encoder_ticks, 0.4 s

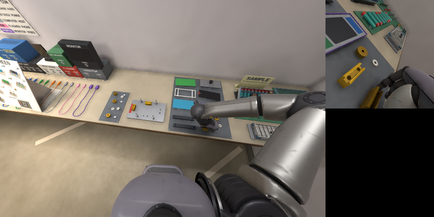R joints 115 46 36 125 79 88 -7, 363 -240 20, 0 0 -100, -14 -99 0, 26, tips 12 12 104, 12 65 105, 5 37 62, -8 34 55. Torso joints 765. Base. Head 2 58. Camera 120 1 599, 53 2 -85, 4 -100 0
3358,2573,2459,3468,2945,3055,1963,26,12,12,104,12,65,105,5,37,62,-8,34,55,765,0,0,2048,2076,2706

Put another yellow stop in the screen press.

3357,2572,2458,3469,2942,3053,1962,8,13,28,102,14,50,103,5,37,60,-8,34,53,765,0,0,2048,2076,2706
